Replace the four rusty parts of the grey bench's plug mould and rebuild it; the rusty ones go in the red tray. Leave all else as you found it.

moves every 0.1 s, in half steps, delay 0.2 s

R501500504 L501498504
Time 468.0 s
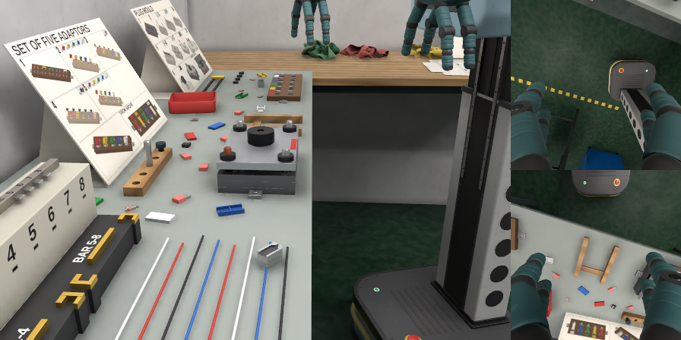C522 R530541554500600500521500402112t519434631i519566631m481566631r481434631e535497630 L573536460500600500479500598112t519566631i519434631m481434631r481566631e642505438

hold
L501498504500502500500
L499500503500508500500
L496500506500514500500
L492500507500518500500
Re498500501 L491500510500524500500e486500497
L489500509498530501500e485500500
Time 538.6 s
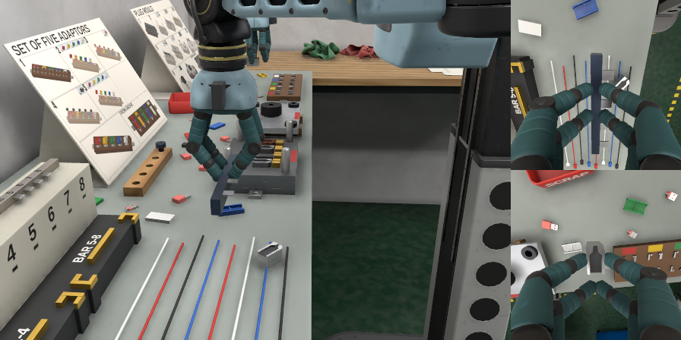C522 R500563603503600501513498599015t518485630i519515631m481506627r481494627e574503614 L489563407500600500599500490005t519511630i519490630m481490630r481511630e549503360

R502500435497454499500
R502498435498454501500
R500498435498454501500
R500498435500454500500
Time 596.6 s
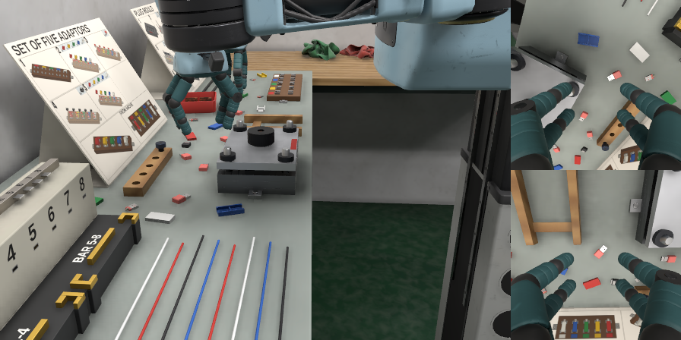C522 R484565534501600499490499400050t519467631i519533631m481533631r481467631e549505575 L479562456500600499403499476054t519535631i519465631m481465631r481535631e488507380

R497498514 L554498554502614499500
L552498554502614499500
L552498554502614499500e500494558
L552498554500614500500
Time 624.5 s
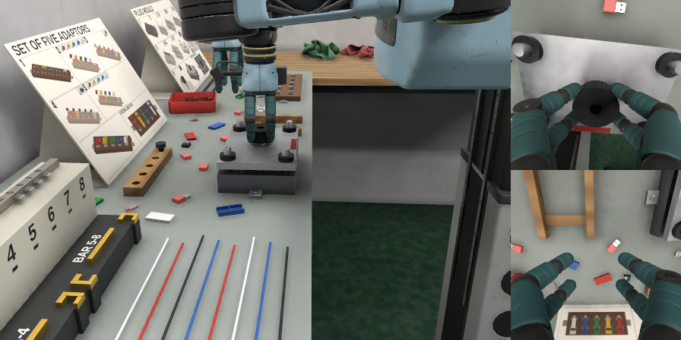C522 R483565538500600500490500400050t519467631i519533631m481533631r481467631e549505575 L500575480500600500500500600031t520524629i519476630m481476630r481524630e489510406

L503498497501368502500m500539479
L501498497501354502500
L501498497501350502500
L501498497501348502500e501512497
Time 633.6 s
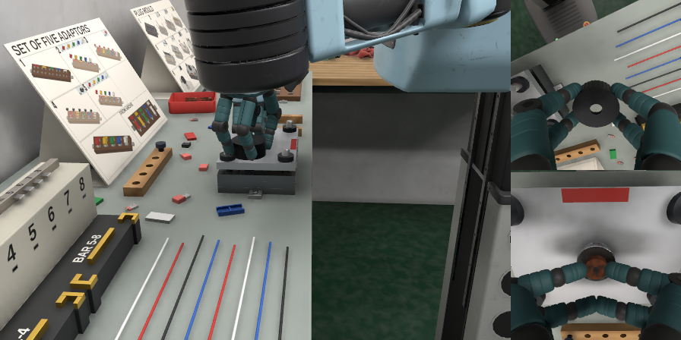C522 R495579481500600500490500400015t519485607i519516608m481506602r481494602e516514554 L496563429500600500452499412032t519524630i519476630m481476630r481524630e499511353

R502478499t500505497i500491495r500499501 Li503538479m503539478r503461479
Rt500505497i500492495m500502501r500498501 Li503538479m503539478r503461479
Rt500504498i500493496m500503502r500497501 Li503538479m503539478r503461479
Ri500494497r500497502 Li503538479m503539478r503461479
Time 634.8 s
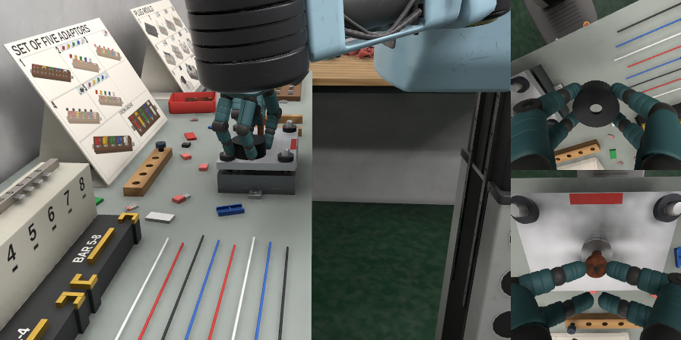C522 R495571481500600500490500401017t519484609i519517609m481510606r481490606e516511555 L496563429500600500452499412032t519524630i519476630m481476630r481524630e499511353

R482474563 Li503538479m503539478r503461479
R474488590500496500500 Li503538479m503539478r503461479
R467496610500496500500e569484554 Li503538479m503539478r503461479
R464498624500496500500 Li503538479m503539478r503461479
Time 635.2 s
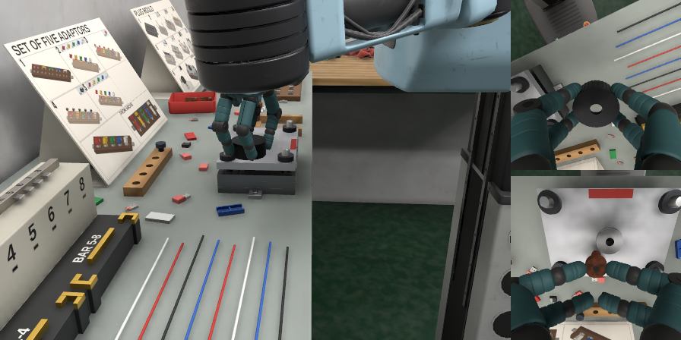C522 R492566490500600499491499400017t519484609i519517609m481510606r481490606e522509561 L496563429500600500452500412032t519524630i519476630m481476630r481524630e499511353

R462500630502496499500 Li503538479m503539478r503461479
R461500634503496501500 Li503538479m503539478r503461479
R461500632503494501500 Li503538479m503539478r503461479
R459498633 Li503538479m503539478r503461479
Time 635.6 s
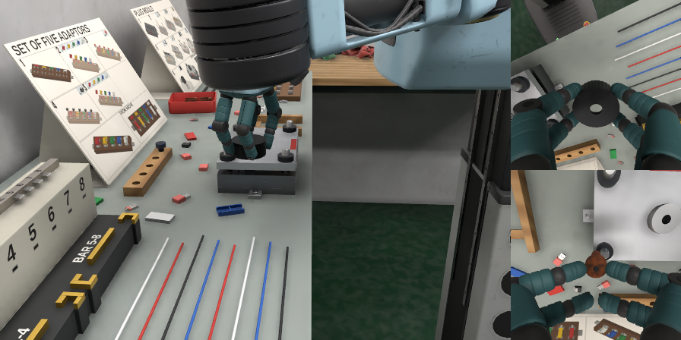C522 R486566511501600499494499400017t519484609i519517609m481510606r481490606e535506570 L496563429500600500452499412032t519524630i519476630m481476630r481524630e499510353

R459500633503494501500 Li503538479m503539478r503461479
R459500635 Li503538479m503539478r503461479
R461500634501496502500 Li503538479m503539478r503461479
R461498632500496500500 Li503538479m503539478r503461479
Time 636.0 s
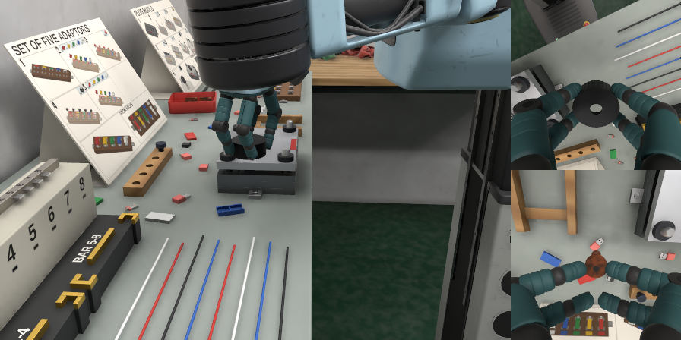C522 R478566534500600499497499400017t519484609i519517609m481510606r481490606e544506573 L496563429500600500452499412032t519524630i519476630m481476630r481524630e499510353

R461498632502494499500 Li503538479m503539478r503461479
R459498633503494501500e488492498 Li503538479m503539478r503461479
R458500631 Li503538479m503539478r503461479
R458498631503496501500 Li503538479m503539478r503461479
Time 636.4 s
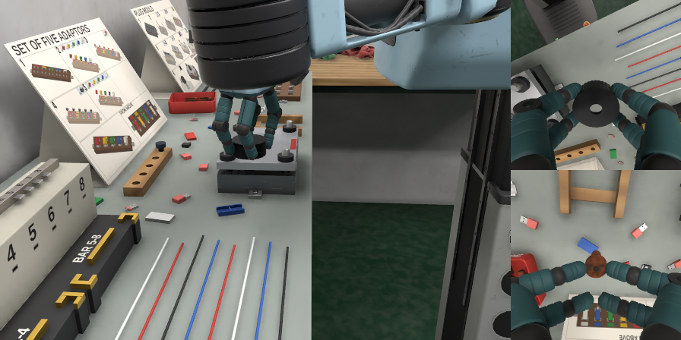C522 R471566557501600499500499400017t519484609i519517609m481510606r481490606e546505574 L496563429499600500452499412032t519524630i519476630m481476630r481524630e499510353

R460498630503496501500 Li503538479m503539478r503461479
R461500628503494501500 Li503538479m503539478r503461479
R464510614 Li503538479m503539478r503461479
R471526594503496501500 Li503538479m503539478r503461479
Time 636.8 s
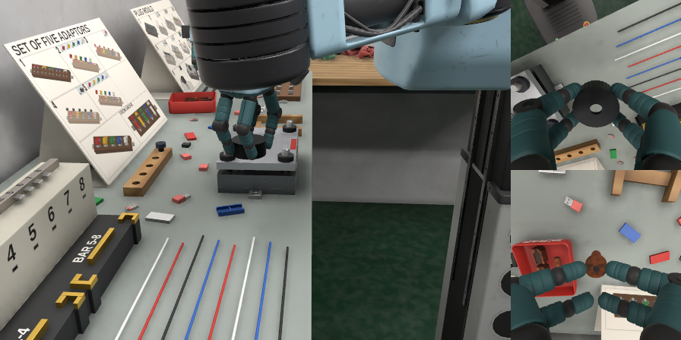C522 R464566579501600498503498400017t519484609i519517609m481510606r481490606e540505572 L496563429499600500452499412032t519524630i519476630m481476630r481524630e499510353

R477544567 Li503538479m503539478r503461479
R487560542 Li503538479m503539478r503461479
R494570522 Li503538479m503539478r503461479
R499576507 Li503538479m503539478r503461479
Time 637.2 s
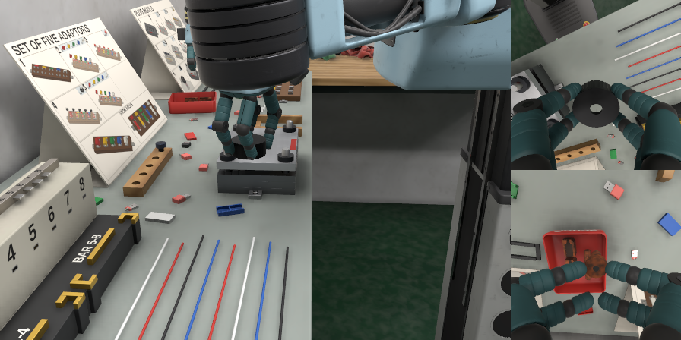C522 R460573593501600498504498400017t519484609i519517609m481510606r481490606e531508567 L496563429499600499452499412032t519524630i519476630m481476630r481524630e499510353

R500572500 Li503538479m503539478r503461479
R500564496 Li503538479m503539478r503461479
R500550496 Li503538479m503539478r503461479
R503538497 Li503538479m503539478r503461479
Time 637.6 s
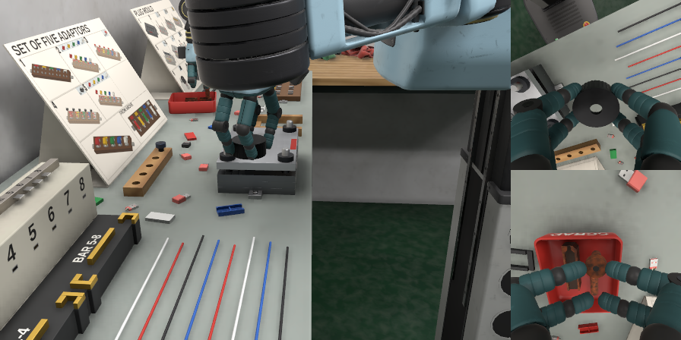C522 R459585594501600499504499400017t519484609i519517609m481510606r481490606e528514564 L496563429499600499452499412032t519524630i519476630m481476630r481524630e499510353

R503524497 Li503538479m503539478r503461479
Li503538479m503539479r503461479
Li503538479m503539479r503461479
Li503538479m503539478r503461479
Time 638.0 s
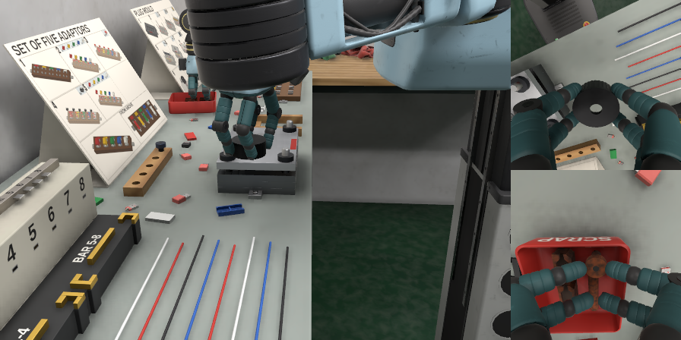C522 R459591594500600499504499400017t519484609i519517609m481510606r481490606e526516563 L496563429500600499452499412032t519524630i519476630m481476630r481524630e499510353

Li503538479m503539478r503461479
Li503538479m503539478r503461479
Rt500503498i500495497 Li503538479m503539479r503461479
Rt500501499i500498499 Li503538479m503539479r503461479
Rt500499500i500501500m500501500r500499500 Li503538479m503539479r503461479
Rt500497500i500503500m500503500r500497500 Li503538479m503539478r503461479
Rt500495500i500505500m500506500r500494500 Li503538479m503539478r503461479
Rt500494500i500506500m500509502r500491502 Li503538479m503539479r503461479
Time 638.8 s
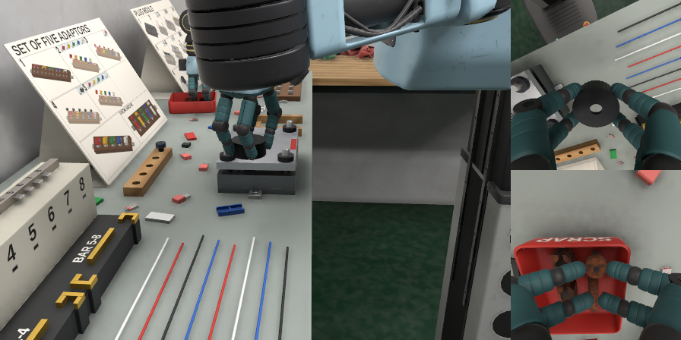C522 R459591594500600499504499400020t519482609i519518609m481511606r481489606e526516563 L496563429500600500452499412032t519524630i519476630m481476630r481524630e499510353

Rt500497500i500503500m500508502r500492502 Li503538479m503539479r503461479
Ri500501500m500506502r500494502 Li503538479m503539479r503461479
Ri500499500m500504502 Li503538479m503539478r503461479
Rr500498501 Li503538479m503539478r503461479
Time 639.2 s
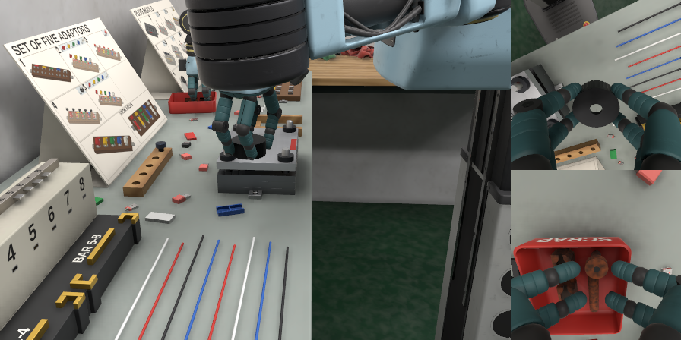C522 R459591594500600499504499400029t519478609i519523609m481519608r481481608e526516563 L496563429500600499452499412032t519524630i519476630m481476630r481524630e499510353

R501496497 Li503538479m503539478r503461479
R501488497 Li503538479m503539479r503461479
R503478497 Li503538479m503539479r503461479
R502460495 Li503538479m503539478r503461479
R502444488i500501500m500501500r500498500 Li503538479m503539478r503461479
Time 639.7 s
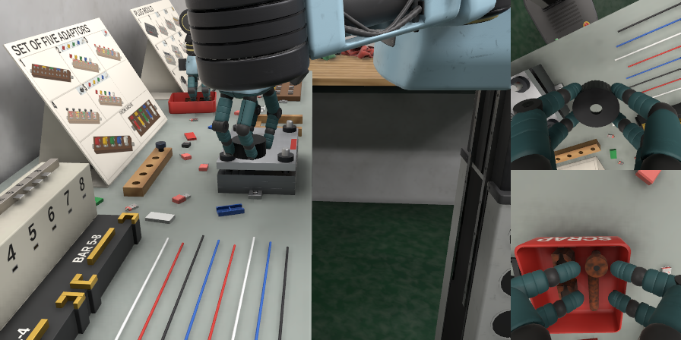C522 R459590594500600499504499400028t519478609i519522609m481521609r481479609e527516563 L496563429500600499452499412032t519524630i519476630m481476630r481524630e499510353

R498438473e517468515 Li503538479m503539478r503461479
R494444453500502500500 Li503538479m503539478r503461479
R488462423500504500500m500501500 Li503538479m503539478r503461479
R485478398500504500500 Li503538479m503539478r503461479
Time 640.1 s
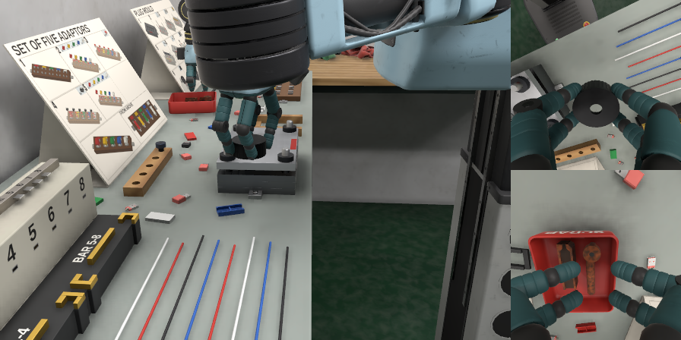C522 R458581591500600500504500400028t519478609i519522609m481522609r481478609e530511566 L496563429500600499452499412032t519524630i519476630m481476630r481524630e499510353

R480490381500504500500 Li503538479m503539478r503461479
R480496370500506500500 Li503538479m503539478r503461479
R478498364e477498486 Li503538479m503539478r503461479
R478498364497506499500e470500480 Li503538479m503539478r503461479
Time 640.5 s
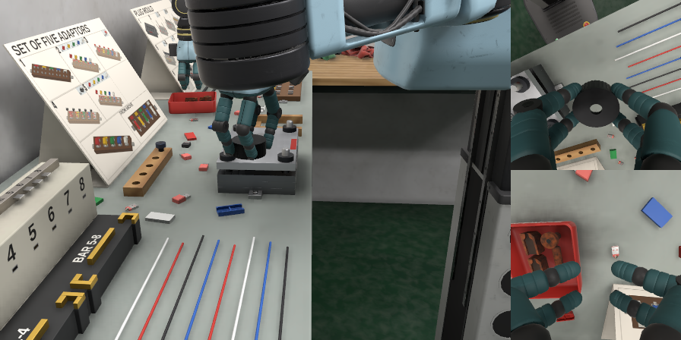C522 R455578573500600501501501400029t519478609i519523609m481522609r481477609e531510567 L496563429500600499452499412032t519524630i519476630m481476630r481524630e499510353

R478498364497506499500e459500473 Li503538479m503539478r503461479
R478498364498506501500e458504470 Li503538479m503539478r503461479
R478498364500506500500e453504463 Li503538479m503539478r503461479
R478498364498506501500e451508457 Li503538479m503539478r503461479
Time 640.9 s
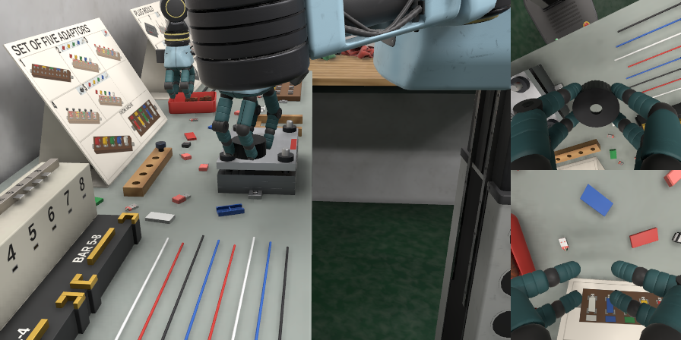C522 R451578550500600500498500400029t519478609i519523609m481522609r481477609e525510563 L496563429500600499452499412032t519524630i519476630m481476630r481524630e499510353

R478498364498506501500e446506451 Li503538479m503539478r503461479
R478498364498506501500 Li503538479m503539478r503461479
R479498366 Li503538479m503539478r503461479
R478498371500506500500 Li503538479m503539478r503461479
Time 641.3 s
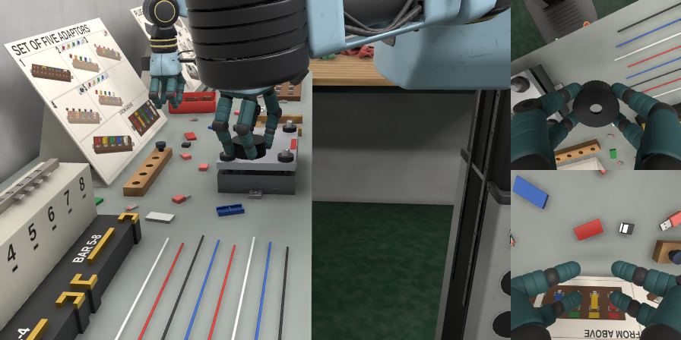C522 R447578528500600500494500400029t519478609i519523609m481522609r481477609e517511556 L496563429500600499452499412032t519524630i519476630m481476630r481524630e499510353

R482500386 L502498499i503538479m503539478r503461479
R485506405498504501500 Li503538479m503539478r503461479
R490522433 Li503538479m503539478r503461479
R495536457498502501500 Li503538479m503539478r503461479
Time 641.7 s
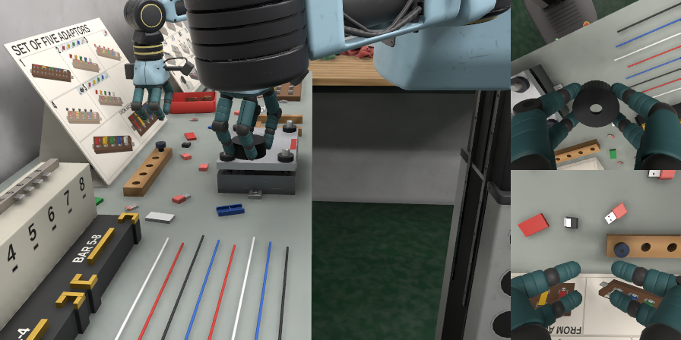C522 R443578508501600500491500400029t519478609i519523609m481522609r481477609e509512545 L496563429500600500452499412032t519524630i519476630m481476630r481524630e499510353

R498538479 Li503538479m503539478r503461479
R501532491 Li503538479m503539478r503461479
R501518497 Li503538479m503539478r503461479
R504508499 Li503538479m503539478r503461479
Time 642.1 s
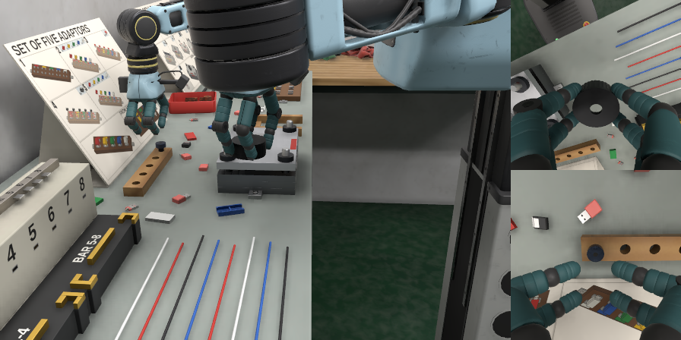C522 R442584502501600500490500400029t519478609i519523609m481522609r481477609e507515541 L496563429500600500452499412032t519524630i519476630m481476630r481524630e499510353

Li503538479m503539478r503461479
Li503538479m503539478r503461479
Li503538479m503539478r503461479
Li503538479m503539478r503461479
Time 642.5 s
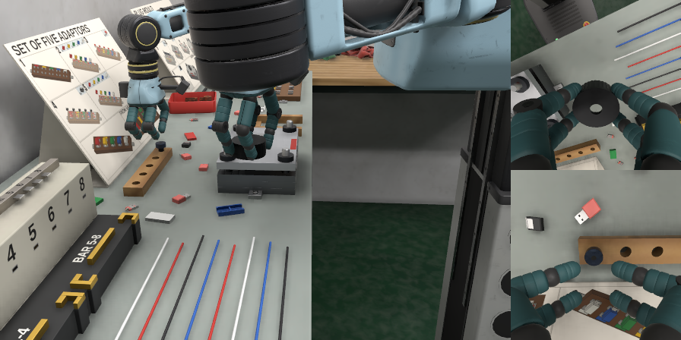C522 R442586502500600500490500400029t519478609i519523609m481522609r481477609e507516541 L496563429500600500452499412032t519524630i519476630m481476630r481524630e499510353

R501502502e496494495 Li503538479m503539478r503461479
R501510504 Li503538479m503539478r503461479
R501518504 Li503538479m503539478r503461479
R503528503 Li503538479m503539478r503461479
R503530501 Li503538479m503539478r503461479
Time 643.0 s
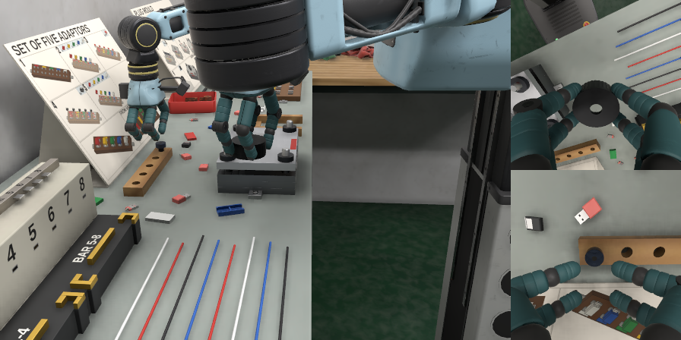C522 R442587502500600499490499400029t519478609i519523609m481522609r481477609e507516540 L496563429500600500452499412032t519524630i519476630m481476630r481524630e499510353

R503530501 Li503538479m503539478r503461479
R503522501 Li503538479m503539478r503461479
Li503538479m503539478r504461479
Li503538479m503539478r504461479
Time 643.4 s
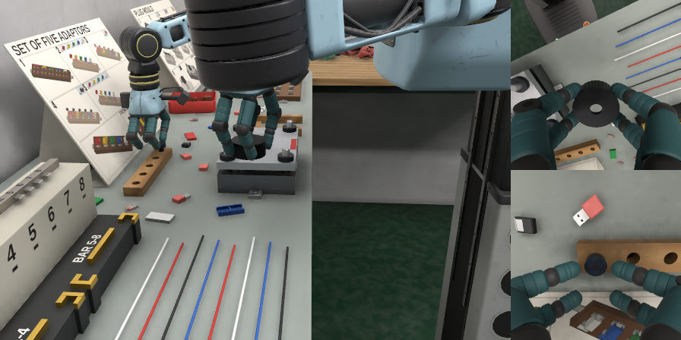C522 R442592503501600499490500400029t519478609i519523609m481522609r481477609e507518539 L496563429500600500452499412032t519524630i519476630m481476630r481524630e499510353

Li503538479m503539478r504461479
Rt500505500i500495500m500495500r500505500 Li503538479m503539478r504461479
Li503538479m503539478r504461479
Rt500505500i500495500m500495500r500505500 Li504538479m503539478r504461479
Rt500504500i500495500m500495500r500505500 Li504538479m503539478r504461479
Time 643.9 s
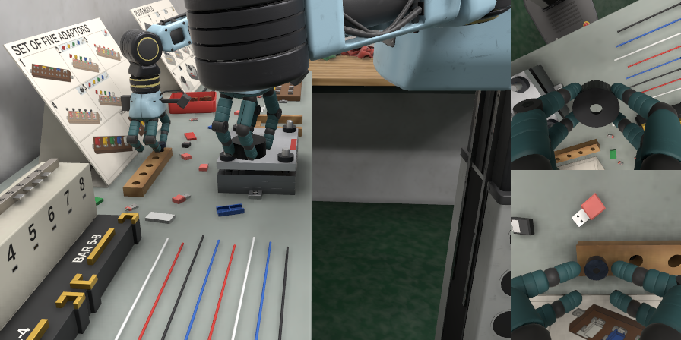C522 R442593502500600500490500400025t519480609i519521609m481521609r481479609e507518539 L496563429500600500452499412032t519524630i519476630m481476630r481524630e499510353

Rt500502499i500496498m500497498r500503498 Li504538479m503539478r504461479
Rt500506495i500489492m500490493r500510493 Li504538479m504539478r504461479
Rt500510492i500484487m500486488r500514488 Li504538479m504539478r504461479
Rm500487490r500513490 Li504538479m504539478r504461479
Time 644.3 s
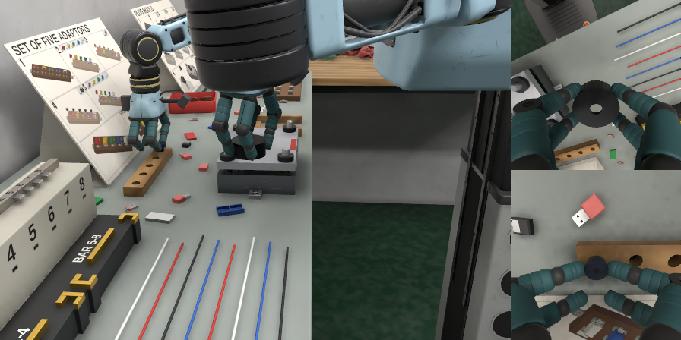C522 R442593502500600499490500400018t519483609i519517609m481516608r481484608e507518539 L496563429500600500452499412032t519524630i519476630m481476630r481524630e499510353

R502494499t500511493i500484489m500492495r500508495 Li504538479m504539478r504461479
R502488499t500509495i500486491m500498501r500503501 Li504538479m504539478r504461479
R502482499t500508496i500487492m500499502r500501502 Li504538479m504539478r504461479
R503480501t500507497i500488493m500500502r500500502 Li504538479m504539478r504461479
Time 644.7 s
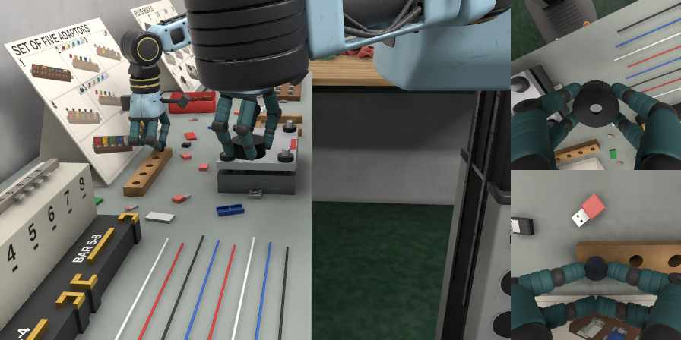C522 R442593502500600499490500400015t519485607i519516608m481506601r481494601e507518539 L496563429500600500452499412032t519524630i519476630m481476630r481524630e499510353

R503482501i500489494m500500501r500499501 Li504538479m504539478r504461479
Rt500506497i500490495m500501501r500498501 Li504538479m504539478r504461479
Rt500505497i500492495m500502501r500497501 Li504538479m504539478r504461479
Rt500504498i500493496m500503502r500497502 Li504538479m504539478r504461479
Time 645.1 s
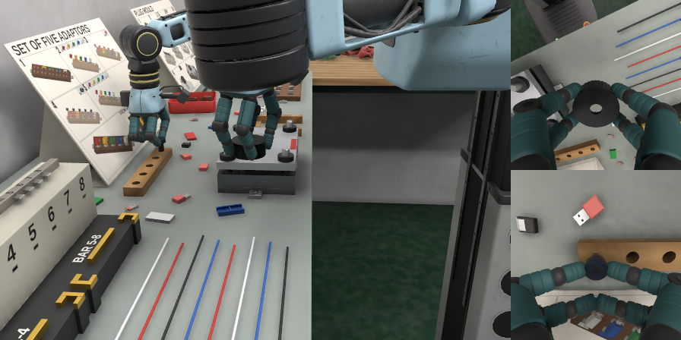C522 R442590502500600500490500400016t519485608i519516609m481507604r481493604e507517540 L496563429500600500452499412032t519524630i519476630m481476630r481524630e499510353

Rt500503499m500504502r500497502 Li504538479m504539478r504461479
Ri500494497 Li504538479m504539478r504461479
R504496499 Li504538479m504539478r504461479
R504488499i500493496 Li504538479m504539478r504461479
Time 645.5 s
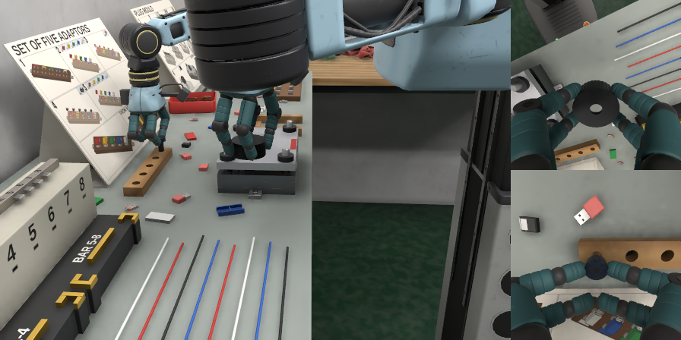C522 R442590503500600499490500400016t519484609i519517609m481510606r481490606e507517540 L496563429500600500452499412032t519524630i519476630m481476630r481524630e499510353

R503478501m500499500 Li504538479m504539478r504461479
R504458500t500505497i500492495r500501499 Li504538479m504539478r504461479
R508442499m500499499 Li504538479m504539478r504461479
R515428494 Li504538479m504539478r504461479
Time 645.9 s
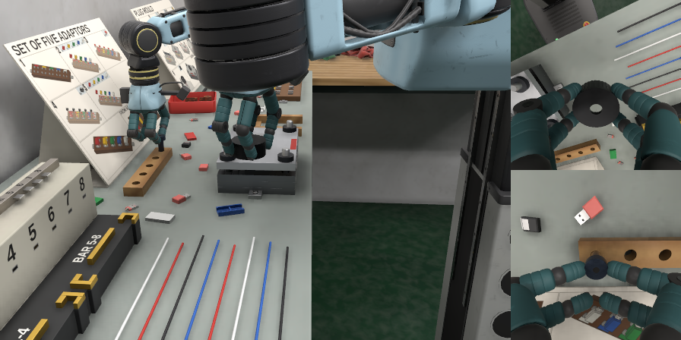C522 R442587502500600499490499400017t519484609i519517609m481511606r481489606e507516541 L496563429500600500452499412032t519524630i519476630m481476630r481524630e499510353

R524424490 Li504538479m504539478r504461479
R539428484e510466524 Li504538479m504539478r504461479
R555436480 Li504538479m504539478r504461479
R581448470 Li504538479m504539478r504461479
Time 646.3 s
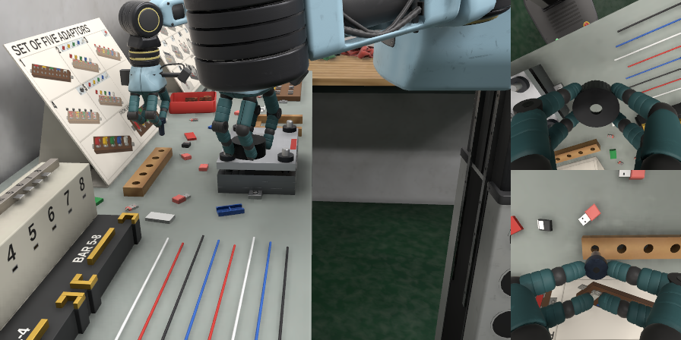C522 R445576501500600499490499400016t519484609i519517609m481510605r481490605e509511545 L496563429500600500452499412032t519524630i519476630m481476630r481524630e499510353

R603462461 Li504538479m504539478r504461479
R619478452 Li504538479m504539478r504461479
R628490448 Li504538479m504539478r504461479
R632496447e520500524 Li504538479m504539478r504461479
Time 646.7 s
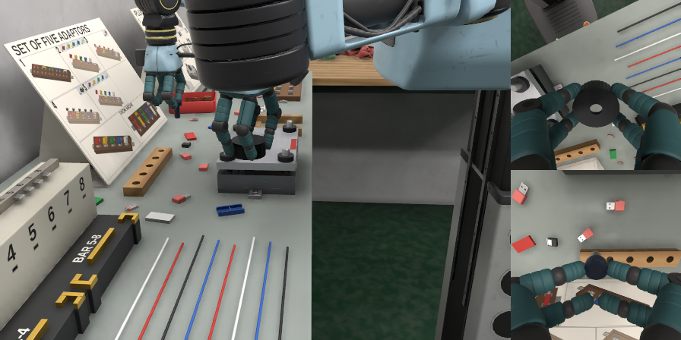C522 R458568496499600500490500400016t519484609i519517609m481510605r481490605e513508551 L496563429500600500452499412032t519524630i519476630m481476630r481524630e499510353

R632498447e516500517 Lt499477492i504538479m504539478r504461479
R626500449e507500508 Li504538479m504539478r504461479
R615502454 Li504538479m504539478r504461479
R593508463 Li504538479m504539478r504461479
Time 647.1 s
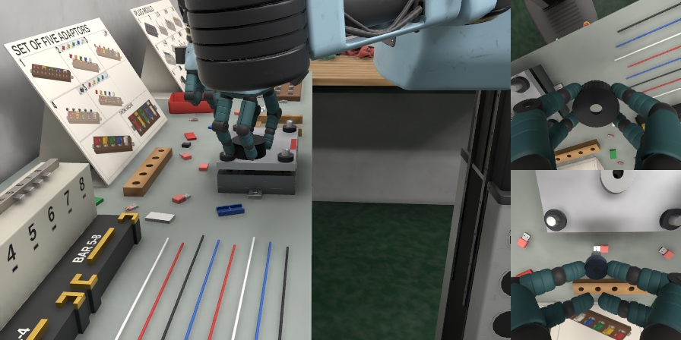C522 R479567488499600500490500400016t519484609i519517609m481510605r481490605e516508555 L496563429500600500452499412032t519524630i519476630m481476630r481524630e499510353

R569516472 Li504538479m504539478r504461479
R543522483 Li504538479m504539478r504461479
R522524491 Li504538479m504539478r504461479
R510518498 Li504538478m504539478r504461479
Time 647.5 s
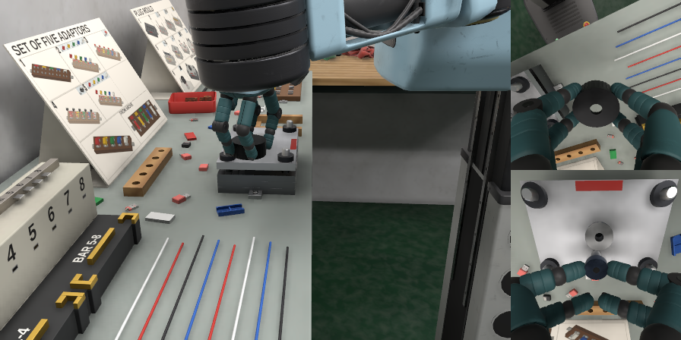C522 R494568482500600500490500400016t519484609i519517609m481510605r481490605e516509555 L496563429500600500452499412032t519524630i519476630m481476630r481524630e499510353

Li504538478m504539478r504461479
Li504538479m504539478r504461479
Lt498477492i504538479m504539478r504461479
Li504538479m504539478r504461479
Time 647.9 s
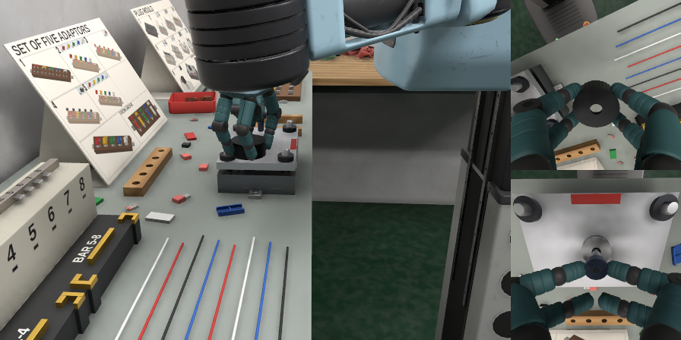C522 R495571481500600499490499400016t519484609i519517609m481510605r481490605e516511555 L496563429500600500452499412031t519524630i519477630m481476630r481524630e499510353

Li504538479m504539478r504461479
R502502499 Li504538479m504539478r504461479
R499508498 Li504538479m504539478r504461479
R499516498 Li504538479m504539478r504461479
R499522498 Li504538479m504539478r504461479
R502526499 Li504538479m504539478r504461479
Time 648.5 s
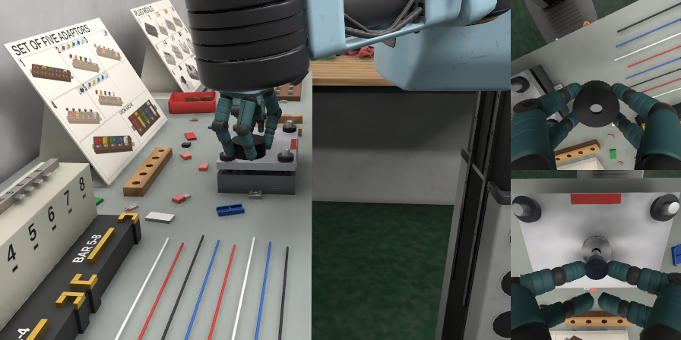C522 R495572481500600499490499400016t519484609i519517609m481510605r481490605e516511554 L496563429500600500452499412032t519525630i519477630m481476630r481524630e499510353

R504526500 Li504538479m504539478r504461479
R502524499 Li504538479m504539478r504461479
R502522499 Li504538479m504539478r504461479
R502518499 Li504538479m504539478r504461479
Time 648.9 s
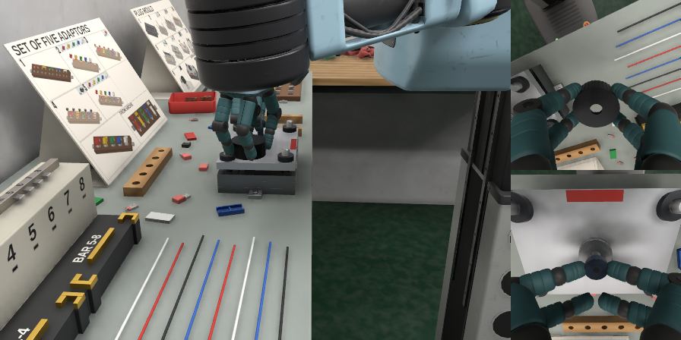C522 R495577481501600499490500400016t519484609i519517609m481510605r481490605e516513554 L496563429500600500452499412032t519525630i519477630m481476630r481524630e499510353

Li504538479m504539478r504461479
Li504538479m504539478r504461479
Li504538479m504539478r504461479
Li504538479m504539478r504461479
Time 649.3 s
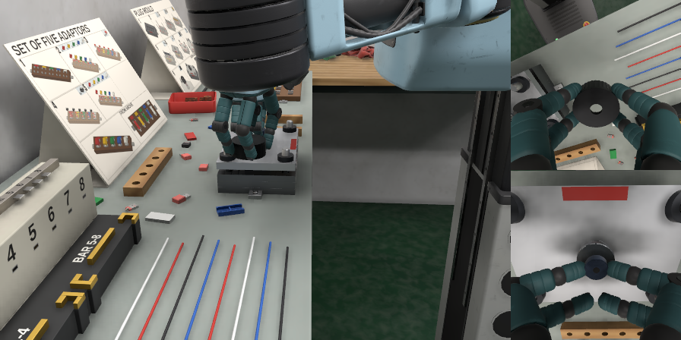C522 R495580481500600499490499400016t519484609i519517609m481510605r481490605e516514554 L496563429500600500452499412032t519525630i519477630m481476630r481524630e499510353

Li504538479m504539478r504461479
Li504538479m504539478r504461479
Rt500503498i500494496 Li504538479m504539478r504461479
Rt500501499i500498499 Li504538479m504539478r504461479
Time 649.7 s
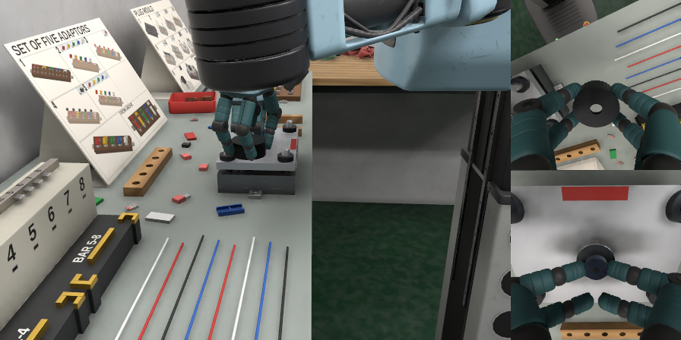C522 R495580481500600499490499400016t519484609i519517609m481510605r481490605e516514554 L496563429500600500452499412032t519525630i519477630m481476630r481524630e499510353

Rt500499500i500501500m500501500r500499500 Li504538479m504539478r504461479
Rt500497500i500503500m500503500r500497500 Li504538479m504539478r504461479
Rt500495500i500505500m500506501r500494501 Li504538479m504539478r504461479
Rt500494500i500506499m500509502r500491502 Li504538479m504539478r504461479
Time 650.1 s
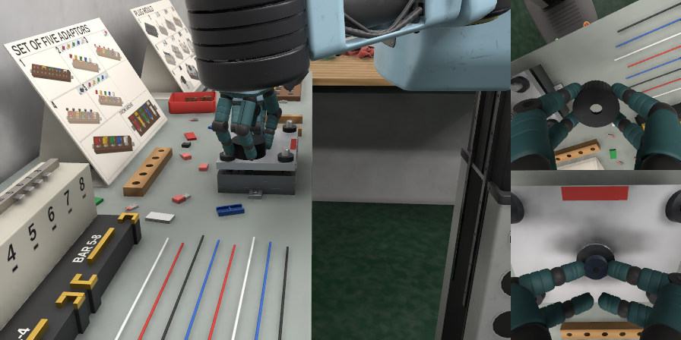C522 R495580481500600499490499400019t519483609i519518610m481510605r481490605e516514554 L496563429500600500452499412032t519525630i519477630m481476630r481524630e499510353

Rt500496500i500503500m500509503r500492503 Li504538479m504539478r504461479
Rt500499500r500493503 Li504538479m504539478r504461479
Rm500504502 Li504538479m504539478r504461479
Li504538479m504539478r504461479
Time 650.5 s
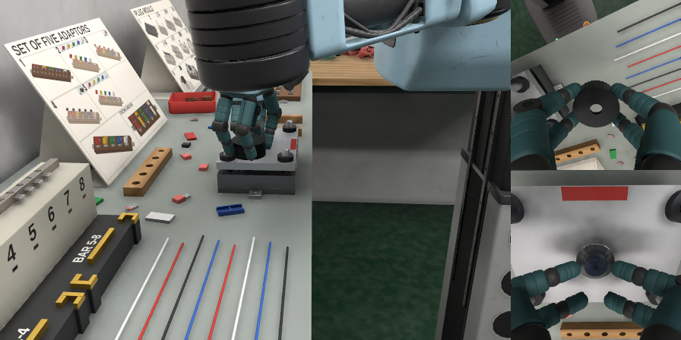C522 R495579481500600499490499400029t519477609i519523609m481519607r481482607e516514554 L496563429500600500452499412032t519525630i519477630m481476630r481524630e499510353

R502498499 Li504538479m504539478r504461479
R503490501m500501501 Li504538479m504539478r504461479
R503478501 Li504538479m504539478r504461479
R501460504 Li504538479m504539478r504461479
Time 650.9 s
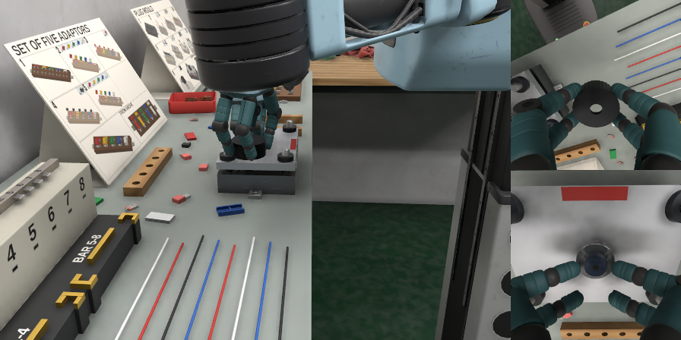C522 R495579481500600499490499400028t519478609i519523609m481521609r481479609e516514554 L496563429500600500452499412032t519525630i519477630m481476630r481524630e499510353

R500444506t500496502i500504502m500505502r500495502 Li504538479m504539478r504461479
R499434518e509462516 Li504538479m504539478r504461479
R495436536i500504501e521464526 L503498501i504538479m504539478r504461479
R489450565i500502500 L504498509500498500500i504538479m504539478r504461479
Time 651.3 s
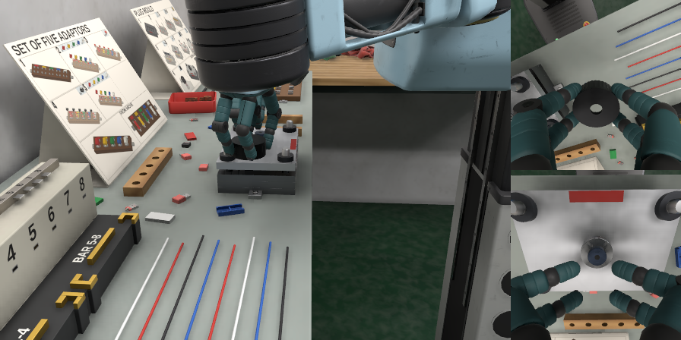C522 R495571482500600499490499400033t519475610i519525611m481524610r481476610e517510555 L496563429500600500452499412032t519525630i519477630m481476630r481524630e499510353

R483466591t500499500 L505498522500494500500i504538479m504539478r504461479
R479484614 L506498543500490500500i504538479m504539478r504461479
R476494628 L507498566500484500500i504538479m504539478r504461479
R477500634 L510498589500478500500i504538479m504539478r504461479
